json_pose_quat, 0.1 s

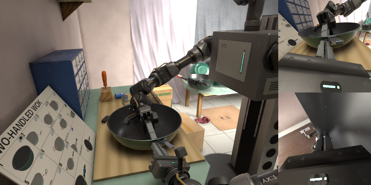R 574 224 88, -4 96 -28, -15 -29 -95, 8. L 573 254 75, 16 -99 2, -92 -15 -36, 7. Base. Camera 700 728 475, -15 -92 -36, -98 18 -5
{"right": {"position": [0.574, 0.224, 0.088], "rotation": [0.595, -0.799, 0.049, 0.064], "gripper": 0.008}, "left": {"position": [0.573, 0.254, 0.075], "rotation": [0.356, 0.440, -0.546, 0.618], "gripper": 0.007}, "base": [0.000, 0.000, 0.000]}

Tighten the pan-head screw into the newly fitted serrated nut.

{"right": {"rotation": [0.595, -0.800, 0.050, 0.065], "gripper": 0.000}, "left": {"rotation": [0.297, 0.404, -0.564, 0.656], "gripper": 0.000}}
